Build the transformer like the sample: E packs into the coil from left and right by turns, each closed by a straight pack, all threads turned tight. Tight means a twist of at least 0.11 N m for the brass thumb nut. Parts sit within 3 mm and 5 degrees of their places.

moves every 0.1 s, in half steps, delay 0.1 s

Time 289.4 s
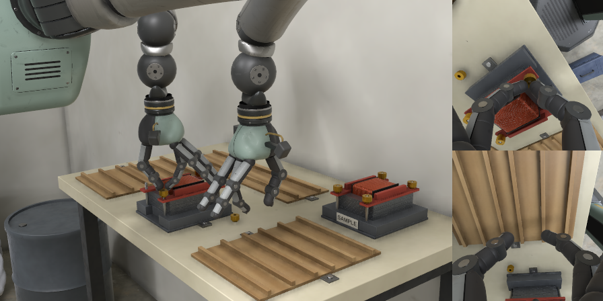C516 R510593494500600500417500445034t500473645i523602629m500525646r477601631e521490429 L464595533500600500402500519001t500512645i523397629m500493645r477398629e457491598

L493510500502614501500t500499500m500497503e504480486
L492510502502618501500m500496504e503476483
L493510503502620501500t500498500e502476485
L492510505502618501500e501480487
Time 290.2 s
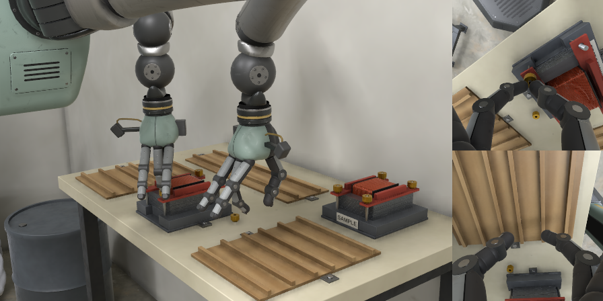C516 R510593494500600500417500445034t500473645i523602629m500525646r477601631e521490429 L463594532501600499530501595001t500511645i523397629m500493646r477398629e457479593

L497512508503620499500m500498501e502478475
L497512508503618499500m500497501e502480475
L498510506503618499500e502480475
L500510507503618499500m500498503e502486478
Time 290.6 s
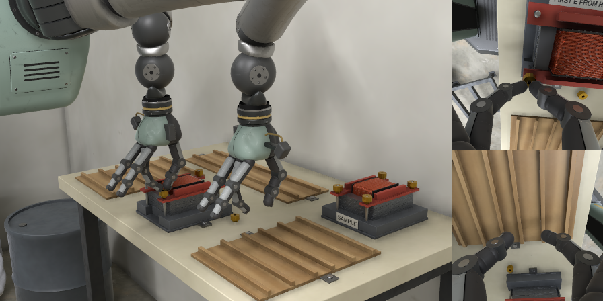C516 R510593494500600500417500445034t500473645i523602629m500525646r477601631e521490429 L463595532500600499592500539002t500511644i523397629m500491645r477398629e457473588

L500510507503618499500t500500501m500502503e503502495
L501510506500618500500m500505502e502502494
L501512506500618500500m500507501e503508499
L504512505499618497500m500505501e503508499
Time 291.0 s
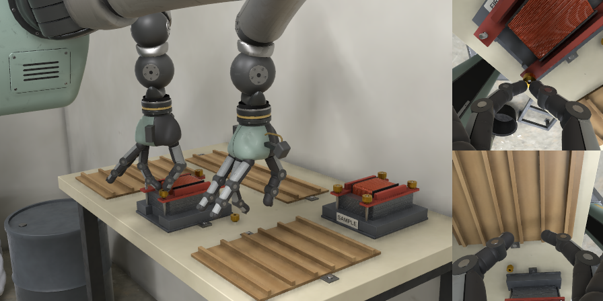C516 R510593494500600500417500445034t500473645i523602629m500525646r477601631e521490429 L462595533499600500589501454001t500511645i523397629m500493646r477398629e457471587

L506512502499618497500m500504502e504508498
L507512500499616497500t500499499m500502502e504510498
L507512497498618499500t500499498m500499502e503508495
L505514496498618499500t500498498m500497502e504516500
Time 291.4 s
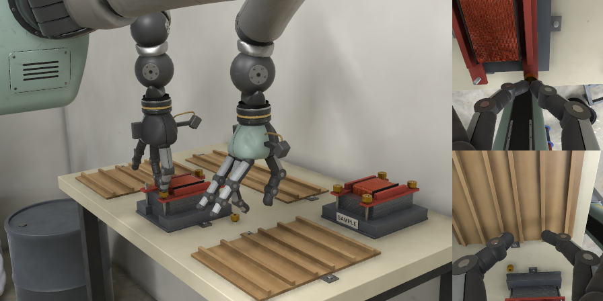C516 R510593494500600500417500445034t500473645i523602629m500525646r477601631e521490429 L463594534500600501523501403000t500512645i523397629m500494647r477398629e457471587

L503514495498618499500t500497498m500495502e505510496
L500514496498620499500m500493502e505516503
L500512496500620500500e504512500
L500512496499618502500e503498488
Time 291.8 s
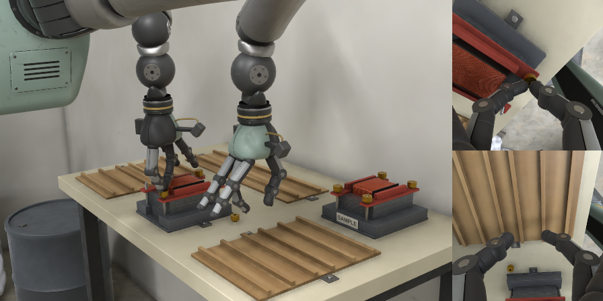C516 R510593494500600500417500445034t500473645i523602629m500525646r477601631e521490429 L464595533500600501441501419001t500511644i523397629m500493645r477398629e457472587

L498510496499620502500
L498510496499612502500
L497510498499572502500
L496510500498528499500
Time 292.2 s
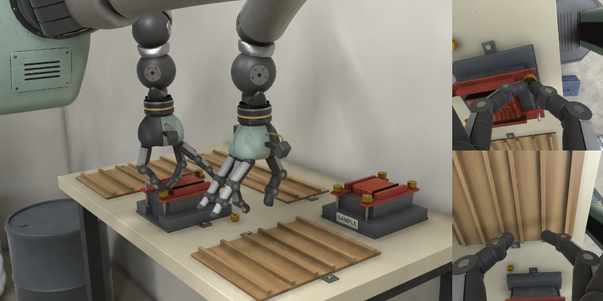C516 R510593494500600500417500445034t500473645i523602629m500525646r477601631e521490429 L464595533500600501401500486001t500511644i523397629m500493645r477398629e456467583

Lt500500501m500499502
L496510500499502502500t500500502m500499503
Lm500501503
Lt500500502
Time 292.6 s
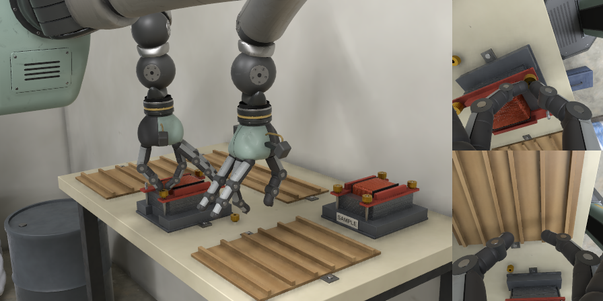C516 R510593494500600500417500445034t500473645i523602629m500525646r477601631e521490429 L464595533500600500400500491000t500512645i523397629m500493645r477398629e456467583

L494510498m500499503
L492500497t500499501m500497503
L492492497500494500500
L494492498500454500500t500500498m500498499
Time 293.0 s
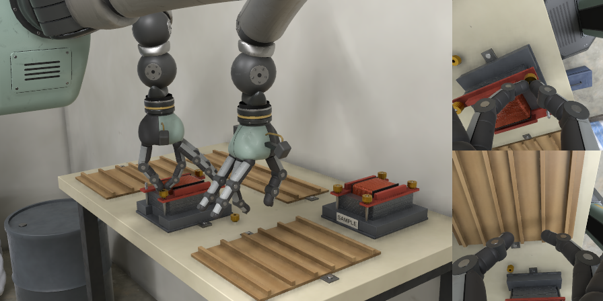C516 R510593494500600500417500445034t500473645i523602629m500525646r477601631e521490429 L464594533500600500400500491001t500511647i523397629m500493648r477398629e456466583

L497494501500410500500t500500498m500499497
L496498502498388499500m500500498
L496498502498384499500
L496498502500384500500m500500501e503524518
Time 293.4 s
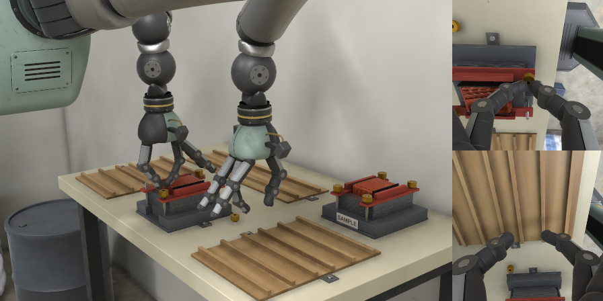C516 R510593494500600500417500445034t500473645i523602629m500525646r477601631e521490429 L464593533500600500427500431001t500511645i523397629m500492646r477398629e456472589

L497500501500384500500
L498500499501384498500
L496500500501384498500
L496500500500384500500
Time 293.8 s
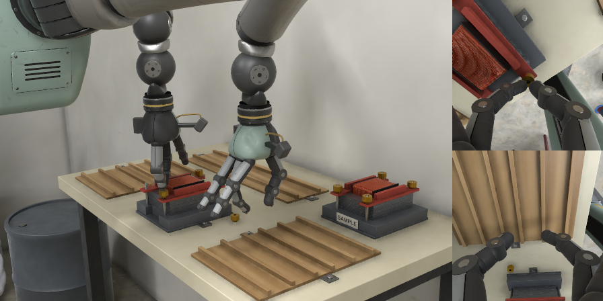C516 R510593494500600500417500445034t500473645i523602629m500525646r477601631e521490429 L464593533500600500505500400002t500511645i523397629m500492647r477398629e457477592

L497500501500384500500e501524513
L497498501500384500500
L496498500501382498500
L496500500501384498500
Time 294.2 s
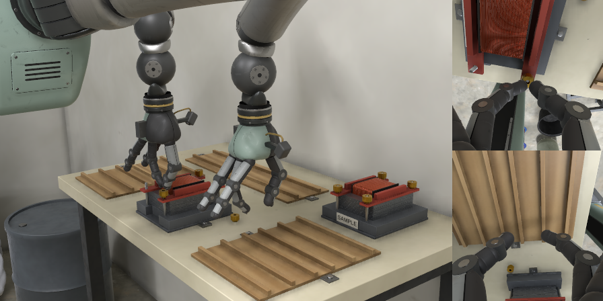C516 R510593494500600500417500445034t500473645i523602629m500525646r477601631e520490429 L463593533500600500580500439001t500511645i523397629m500492647r477398629e457483595

L497500501498384499500
L497500501498384499500e499524513
L496500500500384500500
L498500499501386498500
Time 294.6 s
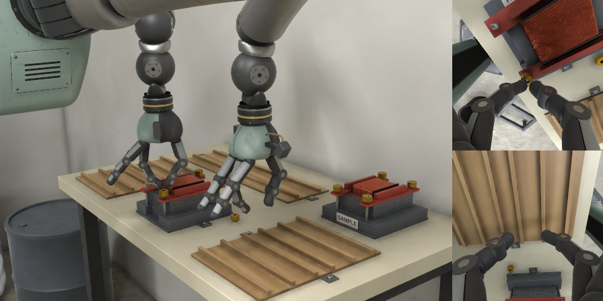C516 R510593494500600500417500445034t500473645i523602629m500525646r477601631e521490429 L463593533500600500598500521001t500511645i523397629m500492647r477398629e457489598

L498498499501384498500e501506503
L498498499500384500500e500490496
L497500501500384500500
L497498501498384499500e498504503
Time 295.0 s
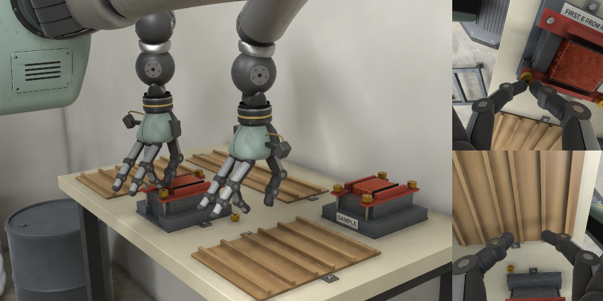C516 R510593494500600500417500445034t500473645i523602629m500525646r477601631e520490429 L464593532500600500547500588001t500511645i523397629m500492647r477398629e457490598

L497498501498384499500e499492502
L499500502500382500500
L499500502500384500500e500508504
L497500501500384500500e499492497
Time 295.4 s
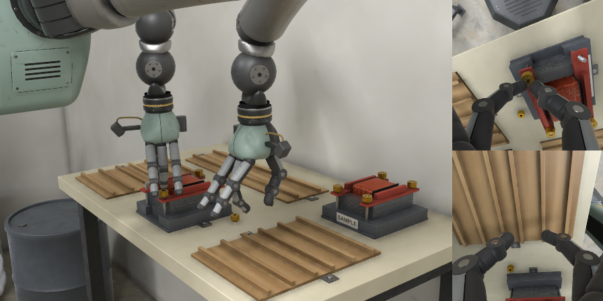C516 R510593494500600500417500445034t500473645i523602629m500525646r477601631e521490429 L464593533500600500462500593001t500511645i523397629m500492647r477398629e457490599

L497498501501384498500
L497498501501384498500e500516507
L497500501498392499500
L496510502498434499500
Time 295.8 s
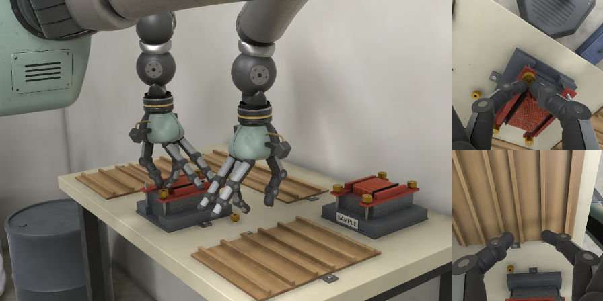C516 R510592494500600500417500445034t500473645i523602629m500525646r477601631e521490429 L464593533500600500405500532001t500511645i523397629m500492647r477398629e457492599

L497518501500482500500
L497512501500544500500e502498489
L496510500500592500500m500498501e502484489
L493508500502614501500m500495503e504478486
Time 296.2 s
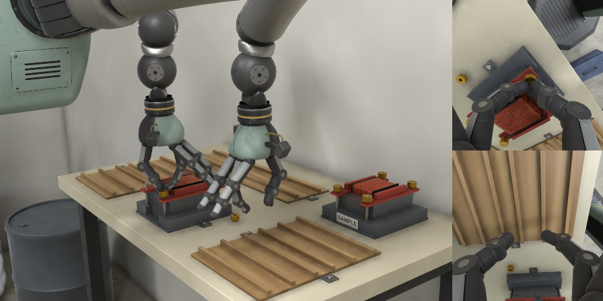C516 R510593494500600500417500445034t500473645i523602629m500525646r477601631e520490429 L464595532500600500407501536000t500511645i523397629m500494645r477398629e457492599

L493508503502618501500t500500501m500494504e503478488
L493508503502620501500e503488492
L495508504502618501500t500500502e502494494
L495510504502620501500e503490492
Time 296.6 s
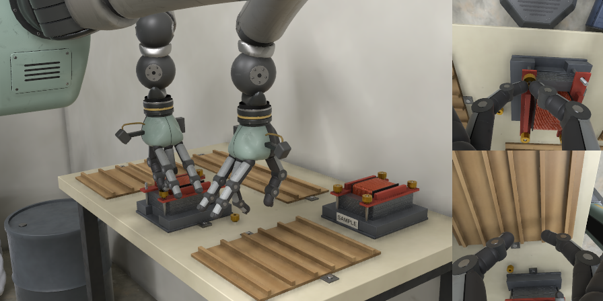C516 R510593494500600500417500445034t500473645i523602629m500525646r477601631e521490429 L464595532501600500466500594000t500511645i523397629m500493646r477398629e458487596

L495510504502620501500t500501501e502482489
L497510505502618501500t500502500m500494504e502478485
L497510505502618501500t500503499e502476482
L497510505502618501500t500504499m500494504
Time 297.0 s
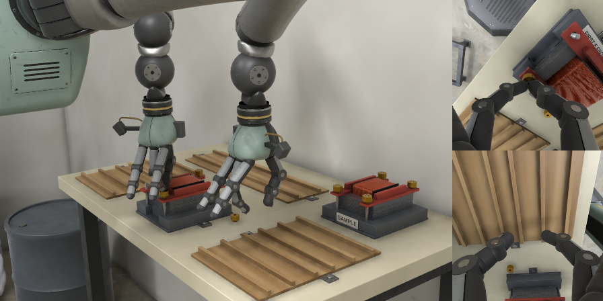C516 R510593494500600500417500445034t500473645i523602629m500525646r477601631e521490429 L463595532500600500550500587001t500511646i523397629m500493646r477398629e458482594

L497510505502618501500t500501499m500493504
L497512505502618501500t500499500
L498512506500620500500m500492504e500476477
L498512506500618500500m500492504
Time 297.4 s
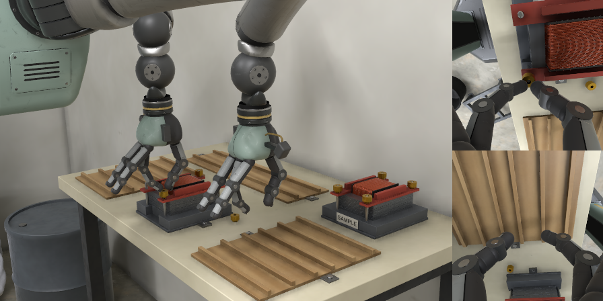C516 R510593494500600500417500445034t500473645i523602629m500525646r477601631e521490429 L463595532500600500598500518002t500512645i523397629m500493646r477398629e457476590

L500512504501618498500
L500512504501620498500m500492504
L500512504501620498500m500493504e503502492
L501512506501618498500m500494504e503504495
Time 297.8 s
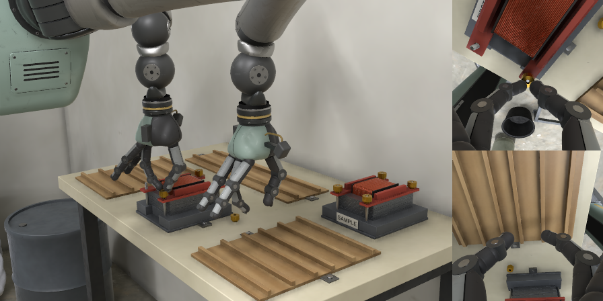C516 R510593494500600500417500445034t500473645i523602629m500525646r477601631e521490429 L463595532500600500577500436002t500512645i523397629m500491646r477398629e457472587

L501512506500616500500e504512498
L502512504500618500500m500495504e504508498
L503512502500618500500e503506495
L503510499498618499500m500493504e503502492
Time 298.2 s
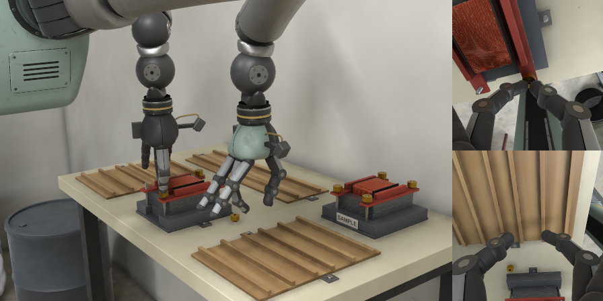C516 R510593494500600500417500445034t500473645i523602629m500525646r477601631e521490429 L463595533499600500501500400000t500512645i523397629m500494646r477398629e457471587

L502510497498618499500m500490505e503514502
L500510496498620499500m500489505e504508498
L499510497498618499500m500487505
L499512497500618500500m500485505
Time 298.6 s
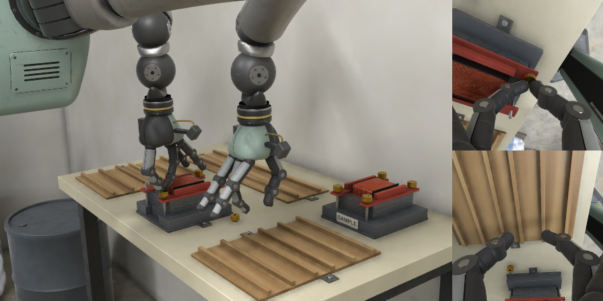C516 R510593494500600500417500445034t500473645i523602629m500525646r477601631e521490429 L464595533500600500425500434000t500512645i523397629m500494646r477398629e457470586

L498510496500612500500m500484505
L498510496499572502500m500483505
L498510499499528502500m500483505
Lm500484505
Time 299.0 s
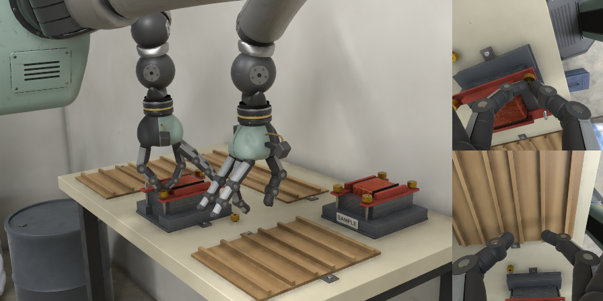C516 R510593494500600500417500445034t500473645i523602629m500525646r477601631e521490429 L464595533500600501400500491001t500511645i523397629m500493645r477398629e456467582

Lm500486505
L498508499m500488505
L498498499m500489505
L498488499500494500500m500491505
L498490499500454500500
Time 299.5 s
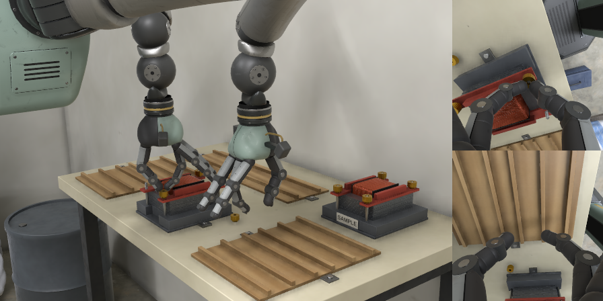C516 R510593494500600500417500445034t500473645i523602629m500525646r477601631e521490429 L464594533500600500400500491007t500511645i523397629m500487648r477398629e456466583

L496494500498410499500m500504499
L496498502499390497500m500507497e502522523
L495498504501386498500m500507497
L496498500500384500500
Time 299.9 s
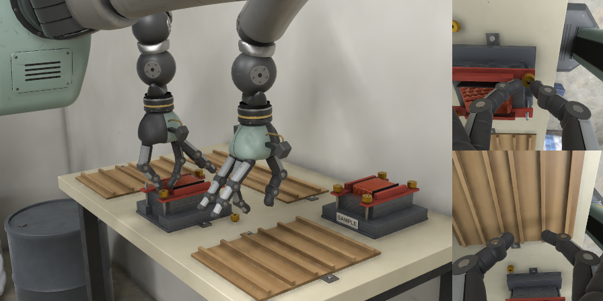C516 R510593494500600500417500445034t500473645i523602629m500525646r477601631e521490429 L464593533500600500427500432005t500511645i523397629m500489648r477398629e456470587

L497500498498384499500
L497500501498384499500
L497500501500382500500m500501500e503526514
L497500501500386500500
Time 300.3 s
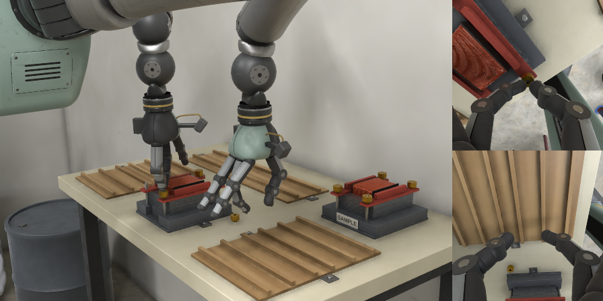C516 R510593494500600500417500445034t500473645i523602629m500525646r477601631e520490429 L464593533500600500505500400003t500511645i523397629m500491647r477398629e457476592

L496500500501384498500
L496500500501384498500
L496498500500384500500
L497498501500384500500e501524510
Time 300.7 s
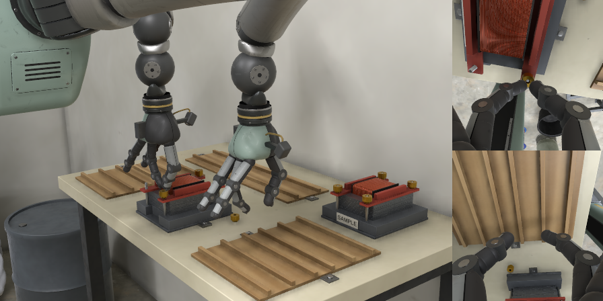C516 R510593494500600500417500445034t500473645i523602629m500525646r477601631e520490429 L463593533500600500579500439002t500511645i523397629m500492647r477398629e457483595

L498500499498384499500
L497500501499386497500
L497500501500384500500
L498498499500384500500e500522507
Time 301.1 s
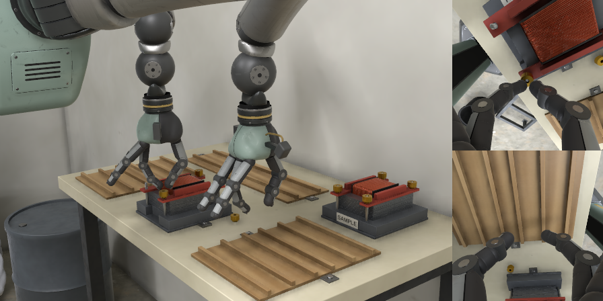C516 R510593494500600500417500445034t500473645i523602629m500525646r477601631e520490429 L463593533500600500598500521002t500511645i523397629m500492647r477398629e457489598

L498500499500384500500
L497498501500384500500e500496500
L497500501500384500500e500492496
L497500501501384498500
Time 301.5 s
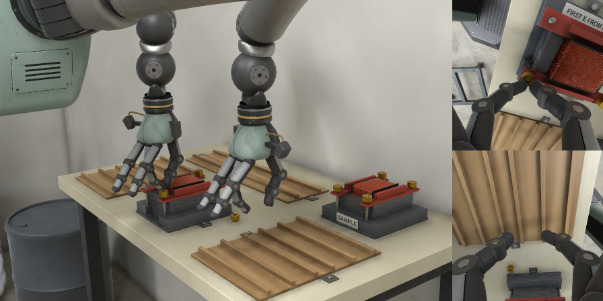C516 R510593494500600500417500445034t500473645i523602629m500525646r477601631e520490429 L464593533500600500547500588002t500511645i523397629m500492647r477398629e457489598

L497498501501384498500e501498498
L497498501498384499500e499490497
L497500501498384499500
L497500501498384499500e499502502
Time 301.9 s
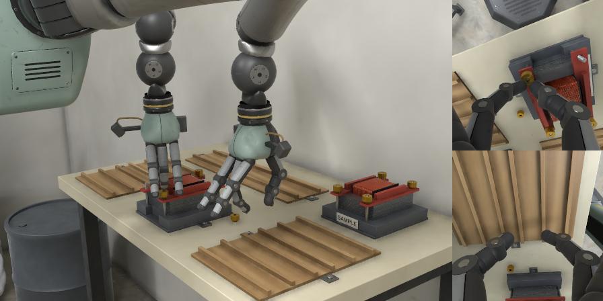C516 R510593494500600500417500445034t500473645i523602629m500525646r477601631e521490429 L464594533500600500463500593002t500511645i523397629m500492647r477398629e457490598

L499498502500384500500e500494496
L497498501500386500500
L497500501500392500500
L497510501500430500500e500520507
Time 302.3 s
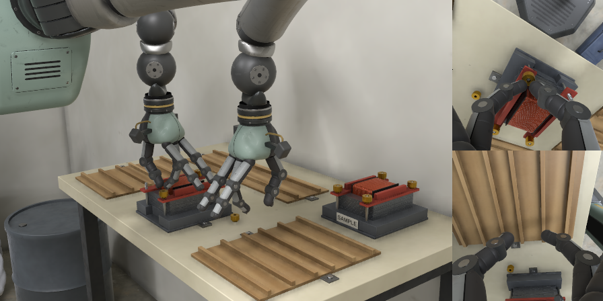C516 R510593494500600500417500445034t500473645i523602629m500525646r477601631e521490429 L464593532500600500405500533002t500511645i523397629m500492647r477398629e457492599

L497518501501484498500e503510495
L496514500501544498500e504498490
L493510500500592500500e502486494
L493510500499614502500m500497503e501482491
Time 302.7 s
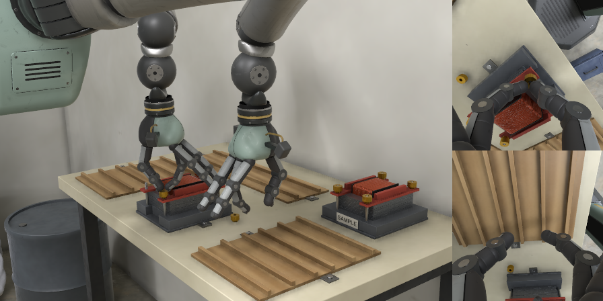C516 R510593494500600500417500445034t500473645i523602629m500525646r477601631e521490429 L464595533501600500406501535001t500512645i523397629m500493645r477398629e457491598

L493510500501618503500t500499500m500496504
L493510503502618501500e503494492
L492510505502620501500
L494510506502620501500t500498499m500494504
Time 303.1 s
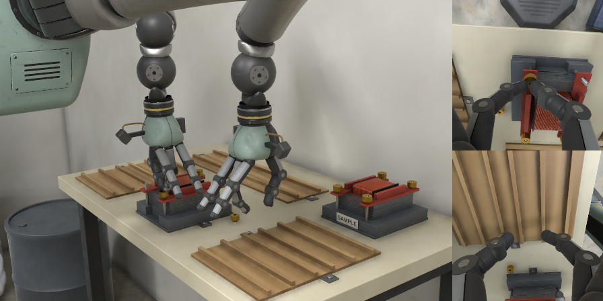C516 R510593494500600500417500445034t500473645i523602629m500525646r477601631e521490429 L464595532501600499466501594001t500512645i523397629m500493646r477398629e458487596

L494510506502620501500m500493504
L496510507502618501500m500492504e502478482
L496512507502618501500m500491504e502472478
L497512505503620499500t500499500e503474476
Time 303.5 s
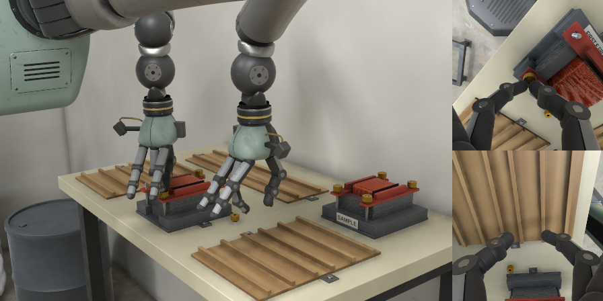C516 R510593494500600500417500445034t500473645i523602629m500525646r477601631e521490429 L463595532500600499550501587001t500511645i523397629m500492646r477398629e457481594

L497512505503618499500t500501500
L498512506503618499500
L498512506500618500500m500493504
L498512506500618500500m500494504e500478477
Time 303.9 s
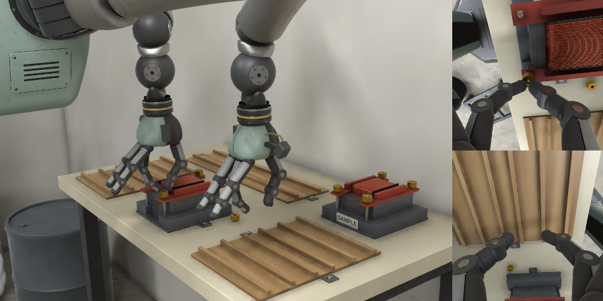C516 R510593494500600500417500445034t500473645i523602629m500525646r477601631e521490429 L463595532500600500598500518003t500511645i523397629m500490647r477398629e457476590

L498512506501618498500m500496503e501476472
L500512504501618498500m500498503e503498488
L501512506501620498500m500499503e503508495
L502512504500618500500m500500502e504508498
